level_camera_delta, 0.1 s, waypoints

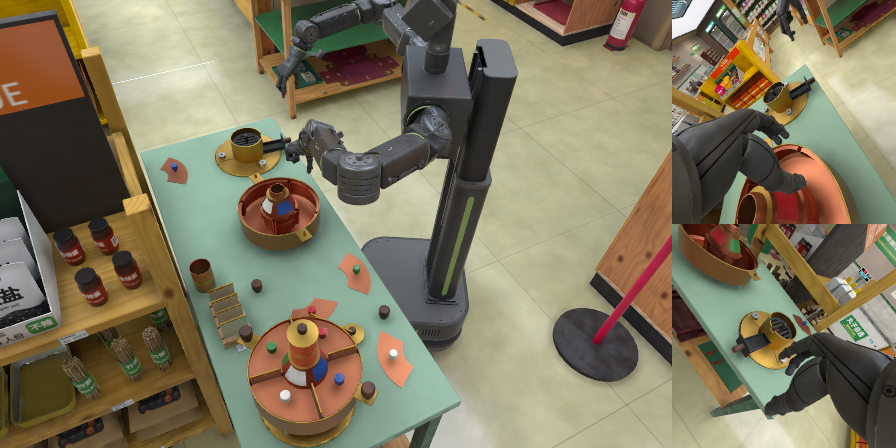R -152 998 1564, 1 100 1, -74 1 -68, 49, tips 8 6 106, 22 78 107, 4 58 100, -8 35 53, -18 33 48. L -91 997 1158, 0 100 0, 65 0 -76, 51, tips 12 -7 104, 20 -71 105, 5 -71 105, -8 -33 56, -18 -33 50. Base. Camera 1170, 1 74 68, 100 -1 0

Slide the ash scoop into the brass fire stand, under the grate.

R500500500500500500532t504483497i499512497m501530506r500500501l500499502 L500500500500501500499t500502500i500499500m500499500r500500500l500500500 B500500500
